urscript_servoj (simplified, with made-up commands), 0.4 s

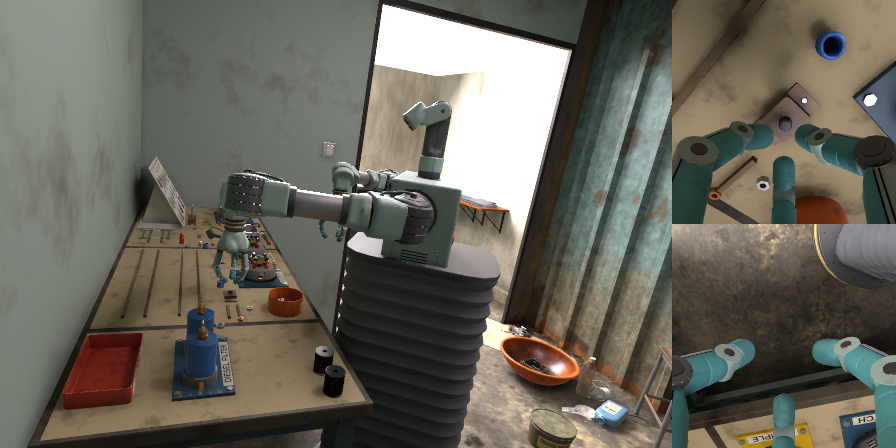R joints 80 69 -74 133 -129 119 123, 351 -313 128, 0 0 -100, 17 99 0, 50, tips 0 -33 147, 28 16 147, -28 16 147. L joints 95 27 -107 91 -113 90 -34, 533 132 65, 0 0 -100, 35 -94 0, 20, tips 0 18 147, 16 -9 146, -16 -9 147. Torso joints 389. Base. Camera -29 1157 550, 24 -94 -24, -95 -28 13
right: servoj([1.3883, 1.2050, -1.2989, 2.3285, -2.2594, 2.0761, 2.1490])
right: rq_move(166)
right: set_thumb([0.000, -0.033, 0.147])
right: set_index([0.028, 0.016, 0.147])
right: set_middle([-0.028, 0.016, 0.147])
left: servoj([1.6511, 0.4756, -1.8643, 1.5882, -1.9648, 1.5628, -0.5847])
left: rq_move(218)
left: set_thumb([0.000, 0.018, 0.147])
left: set_index([0.016, -0.009, 0.146])
left: set_middle([-0.016, -0.009, 0.147])
set_torso([0.389])
set_base([0.000, 0.000, 0.0000])

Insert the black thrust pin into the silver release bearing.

right: rq_move(165)
right: set_index([0.028, 0.017, 0.147])
left: servoj([1.5885, 0.4655, -1.8759, 1.5695, -1.9972, 1.5120, -0.5586])
left: set_thumb([0.000, 0.019, 0.147])
left: set_middle([-0.015, -0.009, 0.146])
set_base([0.000, 0.000, -0.0001])
